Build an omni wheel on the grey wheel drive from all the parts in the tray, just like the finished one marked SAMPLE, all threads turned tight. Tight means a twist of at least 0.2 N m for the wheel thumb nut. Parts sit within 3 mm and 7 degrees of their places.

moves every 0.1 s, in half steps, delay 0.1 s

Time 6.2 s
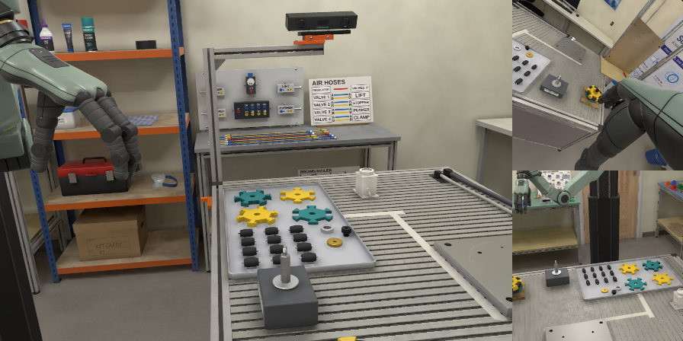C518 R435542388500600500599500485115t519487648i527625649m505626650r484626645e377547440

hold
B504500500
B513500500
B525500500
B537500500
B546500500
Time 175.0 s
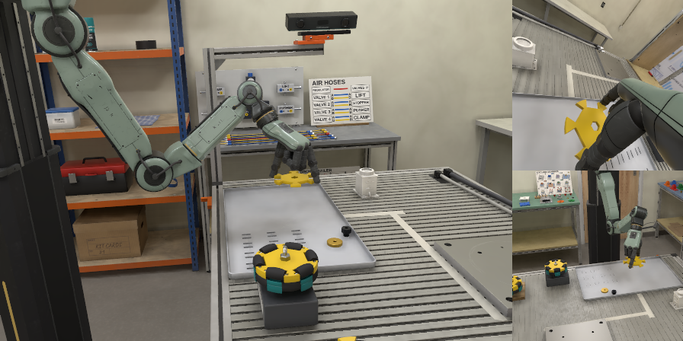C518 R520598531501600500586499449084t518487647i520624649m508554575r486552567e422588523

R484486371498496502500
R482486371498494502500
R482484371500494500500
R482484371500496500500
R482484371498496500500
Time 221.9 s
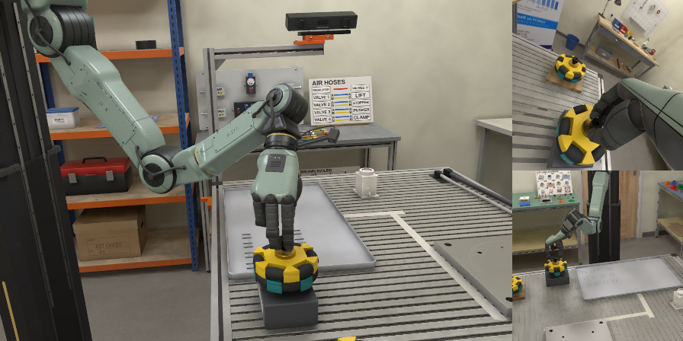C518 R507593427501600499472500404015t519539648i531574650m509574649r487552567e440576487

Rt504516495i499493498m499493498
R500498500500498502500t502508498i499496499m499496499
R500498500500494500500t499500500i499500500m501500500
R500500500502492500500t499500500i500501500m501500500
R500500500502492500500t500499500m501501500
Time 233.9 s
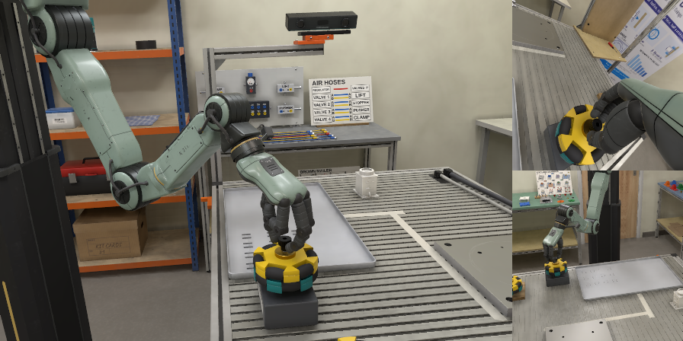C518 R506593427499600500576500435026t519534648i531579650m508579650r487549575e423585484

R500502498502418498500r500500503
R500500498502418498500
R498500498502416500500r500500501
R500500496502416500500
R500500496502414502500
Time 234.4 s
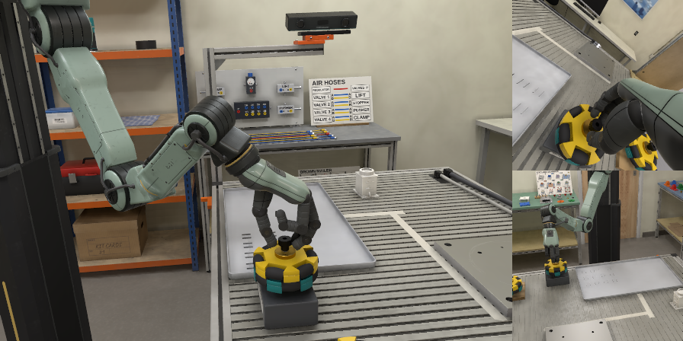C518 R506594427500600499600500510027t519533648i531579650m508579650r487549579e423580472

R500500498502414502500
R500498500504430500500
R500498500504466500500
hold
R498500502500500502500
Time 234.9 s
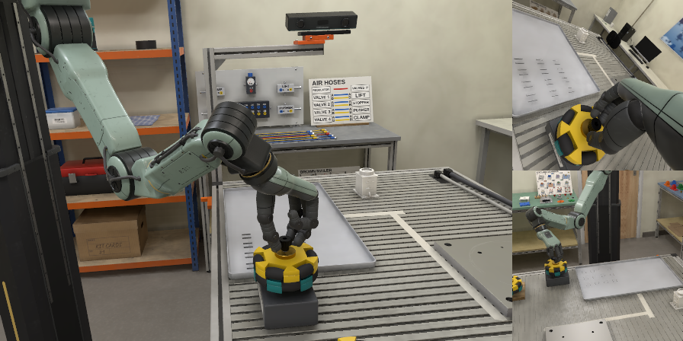C518 R507594426500600500579500562027t519533648i531579650m508579650r487549580e430569460

hold
R500500500
Rt500502501i500498501m500497500
R500500500500504500500t500504501i500496501m500495500
R500500500500506500500i500495500m500495500
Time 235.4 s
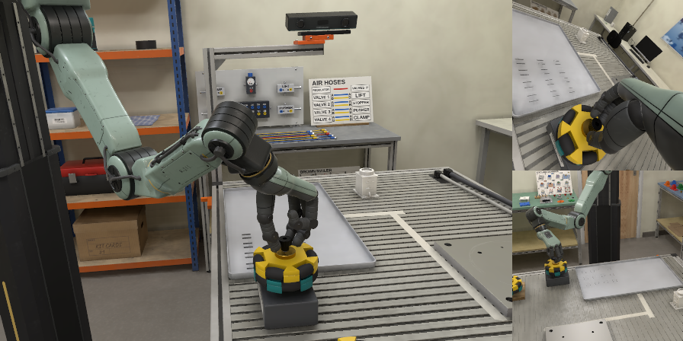C518 R506594426500600500579500562026t519533648i531579650m508579650r487549580e430569460

R498500500500504500500t500506500i500493500m500495500
R498500500500506500500t501504499i499497499m500499499
R500500500500510500500t501511497i499494498m500496498r500500498
R500500500500520500500t502517494i498492496m500492496r500500496
R500500502500540500500
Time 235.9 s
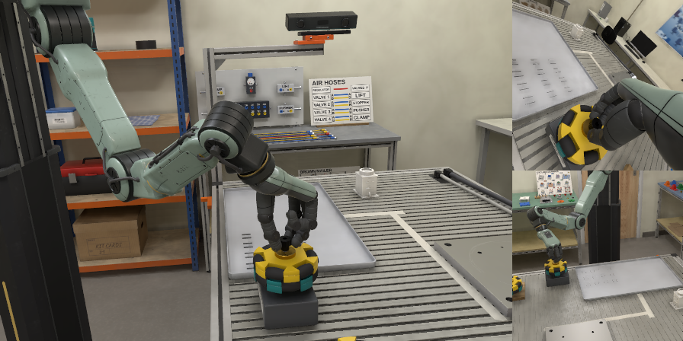C518 R506594426500600500584500554017t519538649i531574650m508574650r487549579e429570461

R500498502500558500500t502512496i499493498m500494498r500500496
R500498502498574500500t502513496r500500497
R500498504498584500500t503516496i498492498m499494498r500500497
R500498504500584500500t503518495i498491497m499493497r500500497
R500498502500582500500r500501497
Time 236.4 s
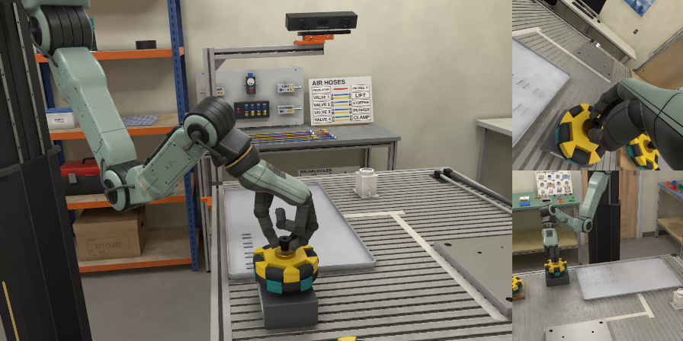C518 R506594426499600501600501492016t518539648i531573650m508573649r487549573e423580472

R502500502498582500500r500501497
R502498502498582500500r500501497
R502498502498584500500
R502500502498584500500m500493497r500501498
R502498502498584502500
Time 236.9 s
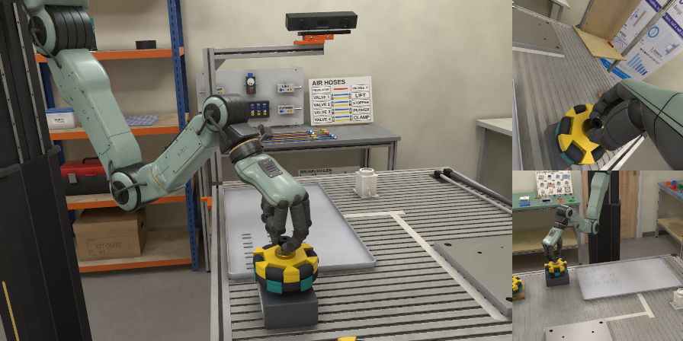C518 R506594427500600501564501423015t519539648i531573650m508573649r487550569e423585484

R504498502498584502500
R504498502498586502500
R504498502498586502500
R504498500498582502500
R502498500500554502500
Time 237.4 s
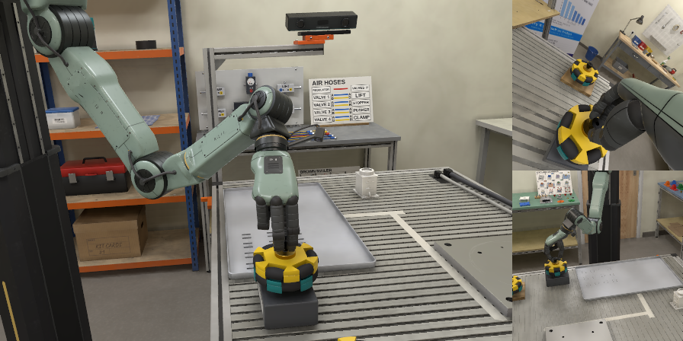C518 R506594427501600500496500400015t518539648i531573650m508573649r487551568e435579488

R502498500500520502500
hold
hold
R502498500500496500500t502510497i499495498m500496498
R502498500500494500500t500501500i500499500m500499500
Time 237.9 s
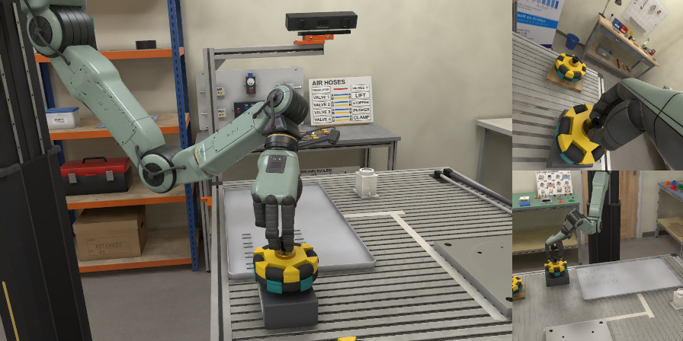C518 R506594427500600500472500404015t518539648i531573650m508573649r487551568e440575487

R502498500500492500500t500499500i500501500m500501500
R502498500500488500500
R500500500500476500500t500500499i500501500m500501500
R500500500500460500500t500499500i500501500
R498500500500440500500t500496500i500504500m500504500
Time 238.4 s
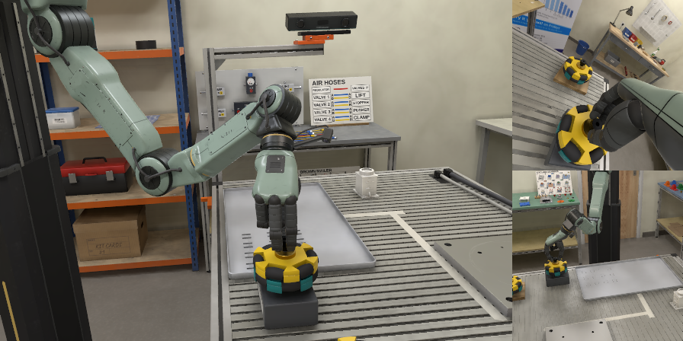C518 R507594427500600500488500401019t518537648i531575650m508575650r487551568e438577487

R498500500500422500500m500504499
R498500500500416500500t500498500
R498500498500418500500t501499500m500501500r500498505
R498502498502418498500r500497507
R498502500502418498500r500497508
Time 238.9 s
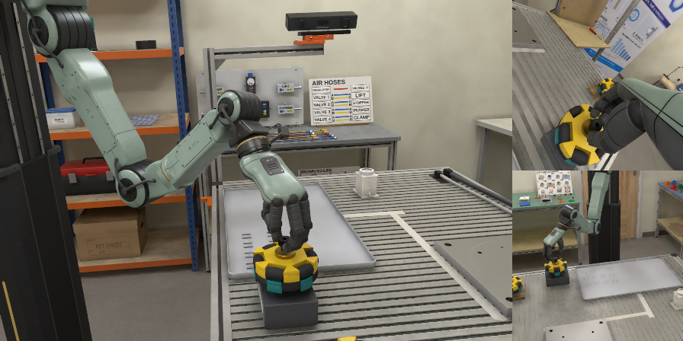C518 R507594427499600499558500419027t518533649i531579650m508579649r487549570e426584486

R498500498502418498500t501500500r500500507
R498500498502418500500
R498500498502418500500r500501503
R500500498502416500500
R500500498502414500500
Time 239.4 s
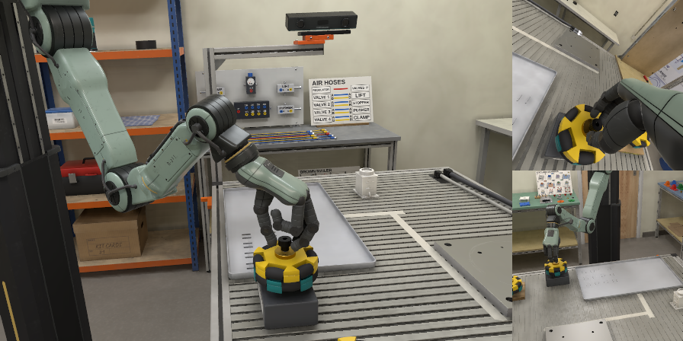C518 R506594427499600499599501485027t519533649i531579650m508579649r487549579e422583477

R500500498502414500500
R500500498502416500500
R500500498504418500500
R500498498504446500500
hold
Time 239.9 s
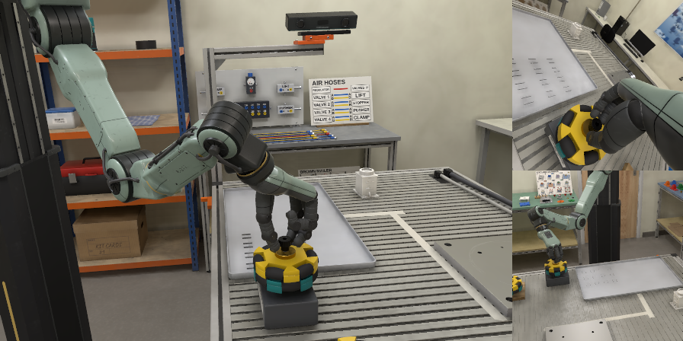C518 R506594426500600500581500559027t519533649i531579650m508579649r487549579e429571462

R498500502500498502500
hold
hold
R500500500500502500500t500501500i499499500
R500500498500504500500t500505500i499495500m500496500
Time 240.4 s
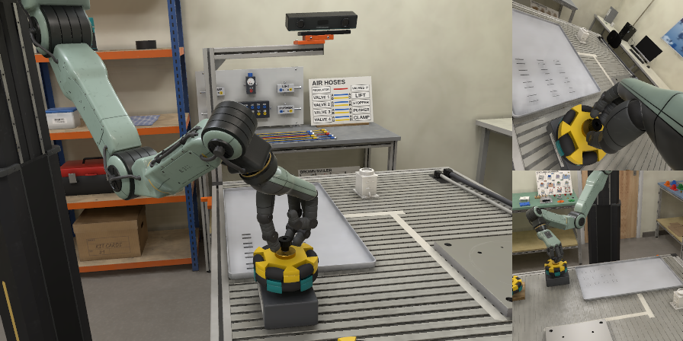C518 R506594426500600500579500561027t519533649i531579650m508579649r487549579e430569460

R500500500500506500500
R498500502500506500500t500504500i500495500m500496500
R498500502500508500500t500499500i500501500m500496500
R500500500500514500500i500501500m500496501
R500500500500532500500t501502499i500498499m500501500
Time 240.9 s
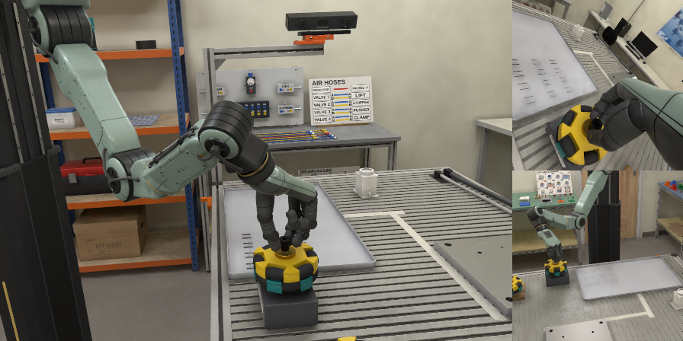C518 R506594426500600500583500556020t519536649i531575650m508574650r487549579e429570461

R500500500500550500500t501509498i500494499m500498499r500500499
R498500502500568500500t501514496i499492498m500496497r500500496
R498500502500580500500t502518495i499491498m500493497
R500500502498584500500t503518495i498490497m500493497r500500496
R500500504498584500500m500493497r500500497
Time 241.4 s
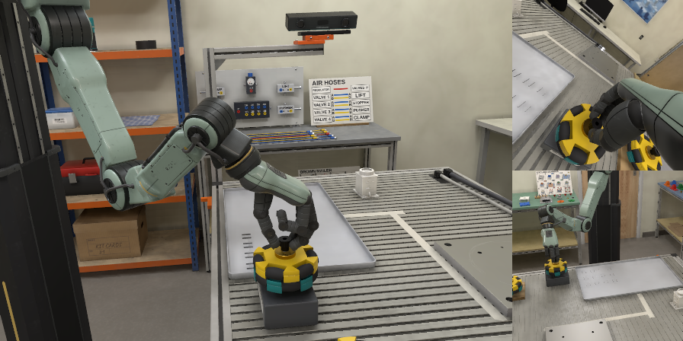C518 R506594426499600501600501499015t518539648i531574650m508574649r487549576e423579471

R502500504498584500500t504517495r500500497
R502500502498582500500r500500497
R502500502498582500500r500501497
R502500502498582500500
R502500502498582502500r500501497
